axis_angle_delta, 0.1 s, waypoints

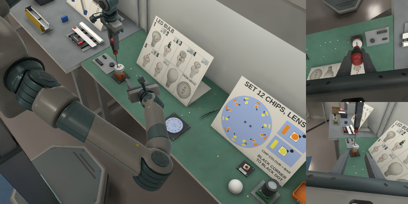R 494 -177 229, 31 86 -41, 94 -34 0, 52. L 562 55 242, 1 0 -100, 8 100 0, 29. Base. Camera -62 -924 1277, 41 45 -79, 74 -67 0

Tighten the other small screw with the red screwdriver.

right position: 0.0 -0.1 0.0; rotation: -0.67 -0.72 0.17 0.2
left position: 0.1 0.0 0.4; rotation: 0.00 -0.18 -0.98 1.9; gripper: 0.0
base: 0.0 0.1 0.0
